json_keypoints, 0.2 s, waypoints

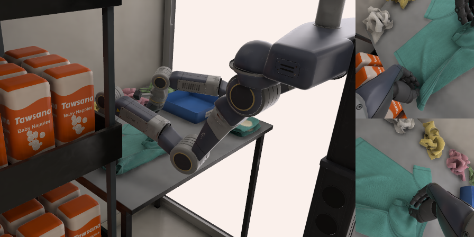R 593 63 831, -37 3 -93, 93 -6 -37, 7, tips 15 35 125, 21 57 126, 4 58 126, -12 58 122, -28 60 109. L 528 291 832, -47 0 -88, -88 0 47, 4, tips 14 -38 124, 22 -57 125, 4 -58 125, -12 -58 122, -28 -59 109. Base. Camera -401 978 1560, 62 -65 -44, -71 -71 6
{"right": {"points": [637.4, 59.7, 942.7, 580.3, 63.8, 836.3, 605.8, 62.1, 826.1], "thumb": [14.8, 34.8, 124.7], "index": [21.0, 56.9, 125.6], "middle": [4.1, 57.5, 125.7], "ring": [-12.2, 57.6, 121.6], "little": [-27.9, 59.7, 109.5]}, "left": {"points": [584.3, 291.0, 938.0, 517.1, 291.0, 837.8, 538.3, 291.1, 826.5], "thumb": [14.3, -38.2, 124.0], "index": [21.8, -56.6, 125.4], "middle": [4.2, -57.9, 125.3], "ring": [-12.2, -57.8, 121.7], "little": [-27.8, -59.4, 109.0]}, "base": [0.0, 0.0, 0.000]}

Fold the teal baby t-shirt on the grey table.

{"right": {"points": [637.4, 59.7, 942.5, 578.6, 63.9, 836.9, 607.4, 62.0, 825.3], "thumb": [14.9, 33.1, 124.5], "index": [21.5, 59.1, 125.5], "middle": [4.1, 59.9, 125.3], "ring": [-12.2, 60.2, 121.6], "little": [-27.0, 62.6, 109.4]}, "left": {"points": [584.4, 291.1, 938.1, 514.4, 291.1, 839.4, 541.2, 291.2, 825.1], "thumb": [14.7, -34.2, 124.5], "index": [20.8, -59.6, 125.4], "middle": [4.4, -60.0, 125.3], "ring": [-12.2, -60.3, 121.6], "little": [-27.4, -61.6, 108.9]}}
